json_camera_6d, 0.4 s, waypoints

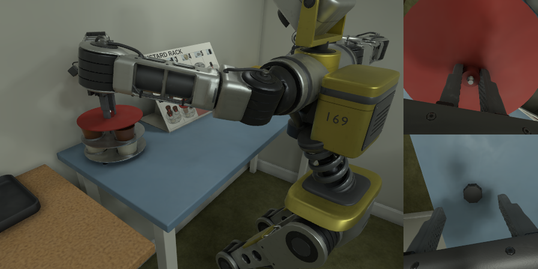R 434 -240 1267, 1 89 46, -84 -24 48, 73. L -289 -69 844, 0 89 46, 23 -45 86, 23. Base. Camera 463, 0 -89 -46
{"right": {"position": [0.434, -0.240, 1.267], "rotation": [-0.541, 0.390, -0.746, -0.841, -0.243, 0.483], "gripper": 0.073}, "left": {"position": [-0.289, -0.069, 0.844], "rotation": [-0.974, -0.104, 0.203, 0.228, -0.450, 0.863], "gripper": 0.023}, "base": [0.000, 0.000, 0.000]}

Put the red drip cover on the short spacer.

{"right": {"position": [0.435, -0.240, 1.268], "rotation": [-0.541, 0.390, -0.746, -0.841, -0.243, 0.483], "gripper": 0.073}, "left": {"position": [-0.289, -0.065, 0.846], "rotation": [-0.974, -0.098, 0.206, 0.228, -0.456, 0.860], "gripper": 0.000}, "base": [0.000, 0.000, 0.000]}
